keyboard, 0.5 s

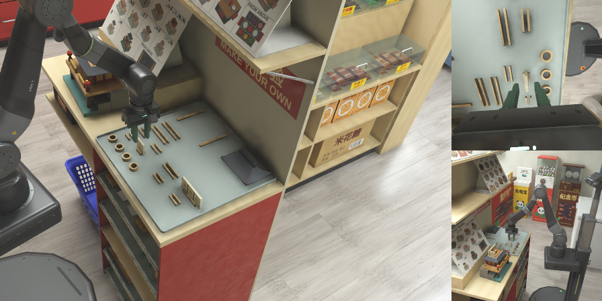R -139 1099 1165, 0 100 0, -82 0 -58, 32. Base. Camera 1179, 9 69 72, 99 -12 0

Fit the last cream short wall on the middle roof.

> f28 w1
